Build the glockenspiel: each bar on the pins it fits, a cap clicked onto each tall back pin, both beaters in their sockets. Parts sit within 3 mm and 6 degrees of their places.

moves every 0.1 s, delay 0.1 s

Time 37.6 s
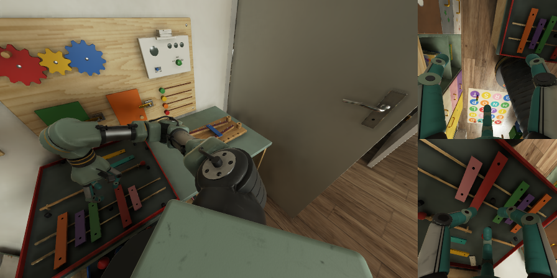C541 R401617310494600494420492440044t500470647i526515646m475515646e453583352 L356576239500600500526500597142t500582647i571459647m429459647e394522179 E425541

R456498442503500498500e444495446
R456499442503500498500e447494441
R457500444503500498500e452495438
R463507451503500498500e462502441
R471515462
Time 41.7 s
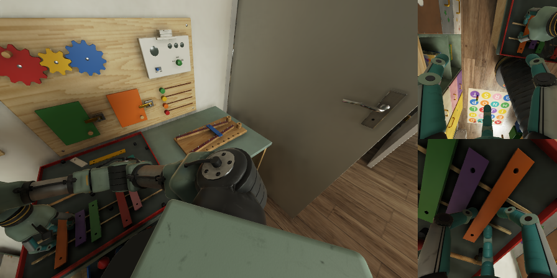C541 R370639287500600500420500441038t500471647i524514646m479513647e432596316 L356576239500600500526500597142t500582647i571459647m429459647e394522179 E425541

Rt500511496i488493496m510494495
Rt500512496i489493496m511493495
Rm510492495
Rt500512496i496493498
Rt500511496m508491496
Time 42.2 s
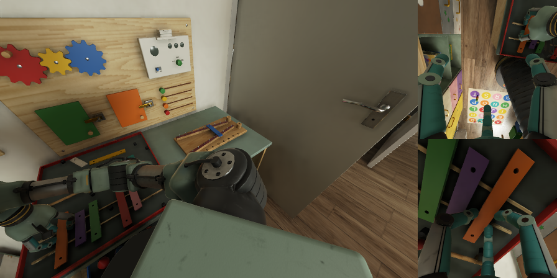C541 R370639288500600500419500441030t500473646i516513645m483512645e432596316 L356576239500600500526500597142t500582647i571459647m429459647e394522179 E425541

Ri498492498m507491496
hold
hold
R502484500
R504469502i498491497m506490496
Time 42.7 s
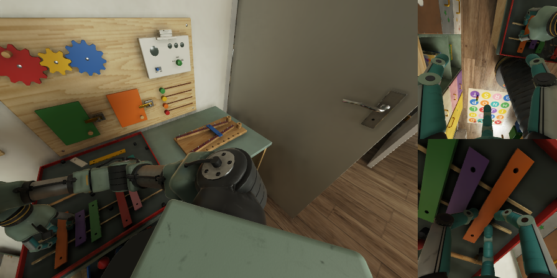C541 R370639287500600500419500441030t500473646i517512645m483512645e432595316 L357576239500600500526500597142t500582647i571459647m429459647e394522179 E425541

R509451508
R517444518500500501500t500510497i500493499m502492498e500457537
R528449531497500503500t500509497i502494499m500493499
R537460542494500506500t500511496i500494499m501492498
R545477550492500507500t500512496i498493498m502491498
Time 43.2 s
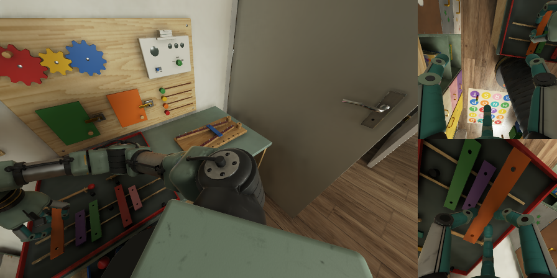C541 R375622294498600499420497441031t500472647i519511645m484511645e436582333 L357577239500600500526500597142t500582647i571459647m429459647e394522179 E425541

R548488555491500508500t500513495m503490497e557512560
R550495556492500507500e563518554
R550497556493500507500i499493498m502490497e567520547
R550498555493500507500
R550499556493500507500
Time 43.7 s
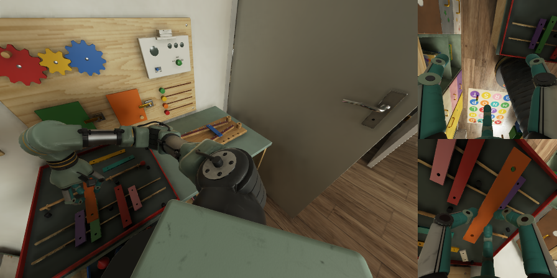C541 R394617315486598487421482442030t500472647i518510645m484511645e461588355 L356576239500600500526500597142t500582647i571459647m429459647e394522179 E425541

R549499556493500507500
R549499556494500507500e575508526
R549498555493500508500e575505520
R549499555493500508500e576503515
R549498555492500509500e575498511
